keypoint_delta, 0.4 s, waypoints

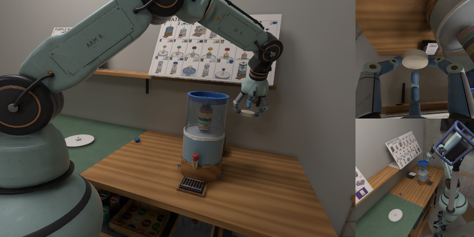R 290 169 732, 9 88 46, -69 -28 66, 42, tips 0 -37 146, 30 21 146, -12 7 140. Base. Camera 484, 2 29 96, 100 -5 0

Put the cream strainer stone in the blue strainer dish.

R458424485490497510510504491t500517495i486478492m501499500
